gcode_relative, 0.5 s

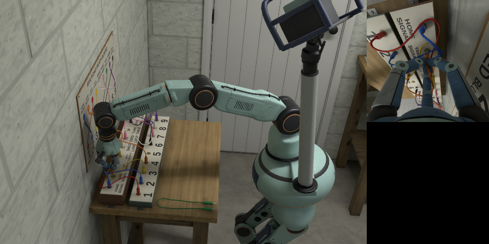R 630 190 115, 0 -12 -99, 76 -64 7, 1, tips 0 -11 147, 6 5 146, -8 2 146. Base. Camera 253 1469 1239, 7 -82 -57, -100 -9 2

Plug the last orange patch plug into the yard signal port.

G91 G1 X0.4 Y-5.3 Z-8.3 A0.4 B-0.3 C0.0 S0.5
